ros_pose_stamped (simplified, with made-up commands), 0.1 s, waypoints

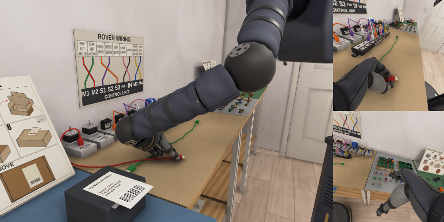R 466 -274 290, -13 32 -94, 92 39 0, 96, tips 15 -12 123, 21 106 124, 4 106 125, -13 107 122, -28 104 102. L 149 465 15, -15 -68 -72, -98 21 0, 4, tips 15 -32 124, 16 -59 126, 7 -44 65, -10 -41 58, -21 -41 53. Base. Camera -440 760 335, 88 -39 -25, -40 -92 2
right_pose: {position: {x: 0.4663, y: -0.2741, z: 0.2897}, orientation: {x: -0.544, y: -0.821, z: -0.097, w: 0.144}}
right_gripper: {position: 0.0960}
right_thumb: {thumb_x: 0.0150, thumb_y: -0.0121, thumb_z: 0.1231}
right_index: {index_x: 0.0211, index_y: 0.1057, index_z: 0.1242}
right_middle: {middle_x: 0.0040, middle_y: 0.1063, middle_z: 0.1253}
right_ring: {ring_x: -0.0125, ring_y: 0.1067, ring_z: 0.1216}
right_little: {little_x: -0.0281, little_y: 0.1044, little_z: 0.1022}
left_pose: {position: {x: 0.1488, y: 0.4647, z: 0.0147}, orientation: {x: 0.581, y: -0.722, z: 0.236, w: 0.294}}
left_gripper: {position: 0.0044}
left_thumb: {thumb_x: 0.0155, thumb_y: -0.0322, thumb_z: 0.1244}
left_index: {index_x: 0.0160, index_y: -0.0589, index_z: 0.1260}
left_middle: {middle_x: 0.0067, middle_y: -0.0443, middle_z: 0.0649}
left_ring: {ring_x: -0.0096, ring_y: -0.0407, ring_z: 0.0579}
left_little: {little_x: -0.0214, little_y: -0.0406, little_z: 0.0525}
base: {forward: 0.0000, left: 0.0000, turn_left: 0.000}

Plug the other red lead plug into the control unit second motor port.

right_pose: {position: {x: 0.4660, y: -0.2742, z: 0.2899}, orientation: {x: -0.544, y: -0.821, z: -0.097, w: 0.144}}
right_ring: {ring_x: -0.0126, ring_y: 0.1067, ring_z: 0.1216}
left_pose: {position: {x: 0.1494, y: 0.4646, z: 0.0420}, orientation: {x: 0.580, y: -0.724, z: 0.233, w: 0.291}}
left_gripper: {position: 0.0000}
left_thumb: {thumb_x: 0.0165, thumb_y: -0.0392, thumb_z: 0.1224}
left_index: {index_x: 0.0171, index_y: -0.0512, index_z: 0.1229}
left_middle: {middle_x: 0.0066, middle_y: -0.0443, middle_z: 0.0645}
left_ring: {ring_x: -0.0096, ring_y: -0.0422, ring_z: 0.0574}
left_little: {little_x: -0.0209, little_y: -0.0400, little_z: 0.0530}
base: {forward: 0.0000, left: 0.0000, turn_left: -0.001}
